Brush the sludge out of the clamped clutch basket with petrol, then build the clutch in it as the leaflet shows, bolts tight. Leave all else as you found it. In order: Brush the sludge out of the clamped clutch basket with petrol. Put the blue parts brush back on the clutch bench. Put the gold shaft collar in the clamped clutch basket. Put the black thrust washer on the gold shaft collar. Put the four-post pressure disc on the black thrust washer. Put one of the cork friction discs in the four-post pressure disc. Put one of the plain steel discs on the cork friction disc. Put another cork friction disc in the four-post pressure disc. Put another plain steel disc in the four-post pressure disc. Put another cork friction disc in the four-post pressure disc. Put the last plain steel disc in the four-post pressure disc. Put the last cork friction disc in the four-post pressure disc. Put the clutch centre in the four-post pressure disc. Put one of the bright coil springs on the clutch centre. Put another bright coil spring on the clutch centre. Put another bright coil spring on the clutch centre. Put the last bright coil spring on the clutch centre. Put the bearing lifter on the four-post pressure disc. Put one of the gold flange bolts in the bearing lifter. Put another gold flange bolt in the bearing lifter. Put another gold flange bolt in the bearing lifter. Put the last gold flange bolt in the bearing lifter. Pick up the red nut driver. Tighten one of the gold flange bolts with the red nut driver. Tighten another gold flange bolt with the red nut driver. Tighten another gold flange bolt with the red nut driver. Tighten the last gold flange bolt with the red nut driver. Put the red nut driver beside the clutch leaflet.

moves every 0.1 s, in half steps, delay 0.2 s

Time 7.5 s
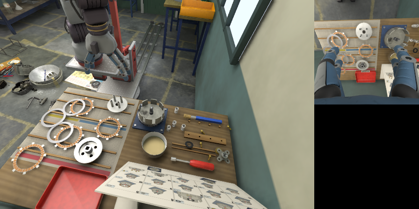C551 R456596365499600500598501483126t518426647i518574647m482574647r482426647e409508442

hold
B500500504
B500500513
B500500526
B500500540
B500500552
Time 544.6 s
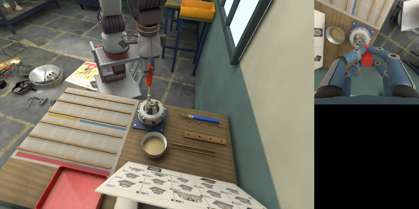C551 R495592362502600507476494597003t519492647i518511646m482509647r482491646e456501439

R498502501500566500500
R498502499502600499500
R498500499500616500500t500499500
R500500500500618500500
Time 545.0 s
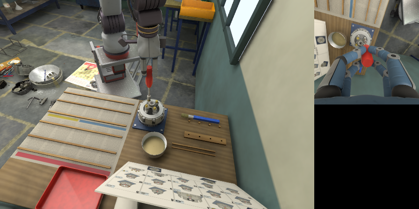C551 R495593362502600506491495599003t519492647i518511646m482509647r482491646e455501439

R501500502502618499500
R500500500502620499500
R498500501500620500500
R499502502500618500500
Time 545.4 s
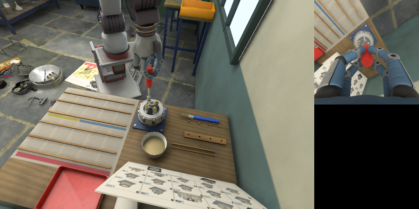C551 R495593362506600502577494564005t519491647i518511646m482509647r482491646e454500442

R501502502502616499500
R500502500502616499500
R501502502500614500500
R501500502500614500500
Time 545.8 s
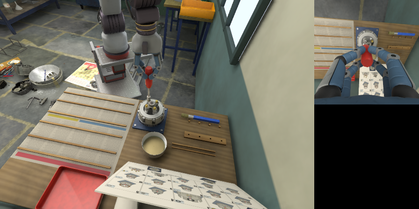C551 R494593362505600496598494481005t519490647i518511646m482509646r482491646e454499444

R502502501500614500500
R502502499502614499500
R500502500502616499500
R500502500500618500500
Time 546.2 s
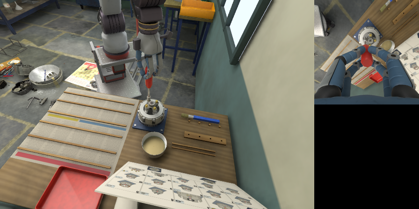C551 R494593362500600494550494414005t519490647i518511646m482509646r482491646e454499445

R502502501500618500500
R502502499501618498500
R499502498503620497500
R500504500503620495500
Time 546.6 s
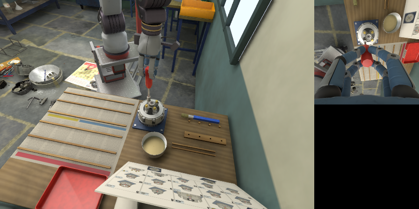C551 R495594362495600496466495406005t519490647i518511646m482509646r482491646e456500443

R500504500501620496500
R500502500499620496500
R499502498499620496500
R500502500499618496500
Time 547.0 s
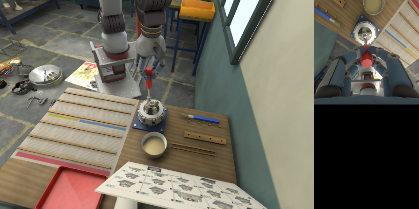C551 R495594362497600501406497467005t519490647i518511646m482509646r482491646e456501441

R500502500499618498500
R500502500499618498500t500502500
R500502500499584498500
R500500500500536500500
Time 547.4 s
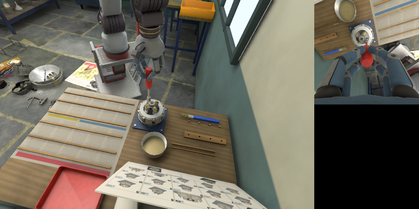C551 R495594362500600501410499543005t519490647i518511646m482509646r482491646e456500441

Rt500500499
hold
R500500500500500500500i500499500
Rt499499500i500500499m500501500r500499500
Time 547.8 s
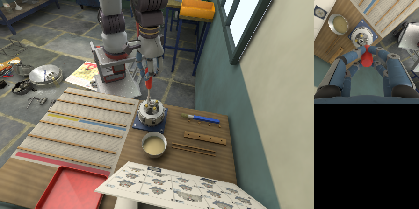C551 R495594362500600500441500581005t519491647i518512646m482509646r482491646e456500441

Rt499496500i500502500m500504500r500496500
Rt500494500i500505500m500507500r500493500
R500500500t500494500r500493500
hold
hold
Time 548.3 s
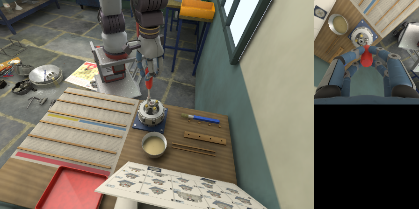C551 R495595362500600500441500581010t518487646i518513646m482512646r482488646e456500441

hold
hold
R500500500500486500500
R500500500500466500500
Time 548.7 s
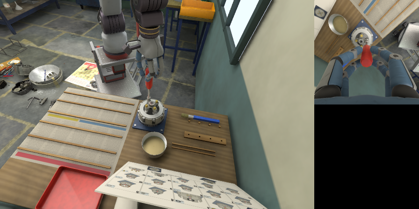C551 R495595362500600500441500581017t518483647i518516646m482516646r482483646e456500441

R500500500498436501500
R500502500498404501500
R500502500500386500500
R500502500500382500500
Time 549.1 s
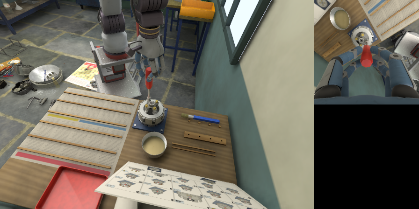C551 R495595362500600500427500569017t518483647i518516646m482516646r482483646e456500441

R500500500498382501500
R500500500498382501500
R500500500500382500500
R500500500500382500500
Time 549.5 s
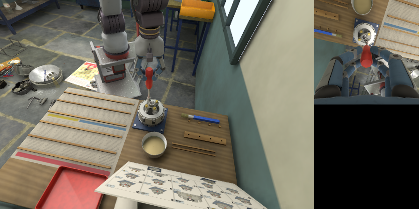C551 R495595362500600500400500492017t518483647i518516646m482516646r482483646e456500441

R500500500500382500500
R498502501500382500500
R500502500499380498500
R500500500498380499500
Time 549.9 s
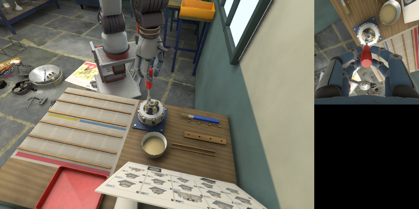C551 R495595362500600500452500412017t518483647i518516646m482516646r482483646e456500441

R500500500498382501500
R500500500498382501500
R499502498500382500500
R500500500500382500500
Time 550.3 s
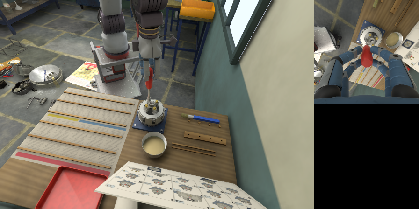C551 R495595362500600500538500407017t518483647i518516646m482516646r482483646e456500441

R500502500498382501500
R500500500498380501500
R500500500498380501500
R500500500500382500500
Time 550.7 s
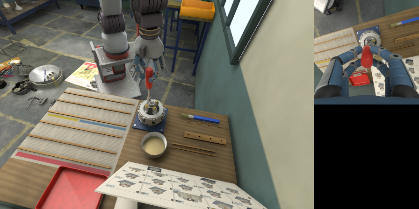C551 R495595362501600500596500471017t518483647i518516646m482516646r482483646e456500441

R500500500500382500500
R499502498498382501500
R500502500498382501500
R500502500498382501500
